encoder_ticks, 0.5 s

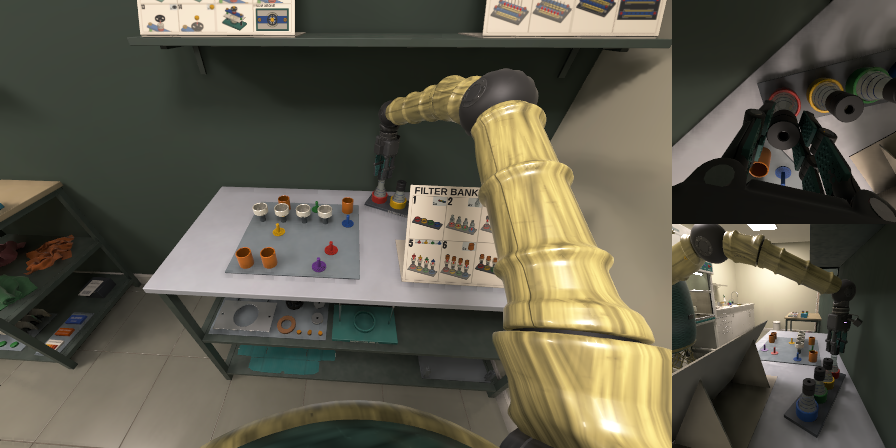R joints 116 21 18 51 -27 -69 72, 984 -412 148, 0 0 -100, -95 -32 0, 34. Torso joints 636. Base. Head -13 40. Camera 133 -20 644, 75 -17 -64, -22 -98 0
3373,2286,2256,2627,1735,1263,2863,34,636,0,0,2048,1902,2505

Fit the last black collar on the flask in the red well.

3366,2286,2254,2630,1737,1274,2862,26,636,0,0,2048,1902,2505
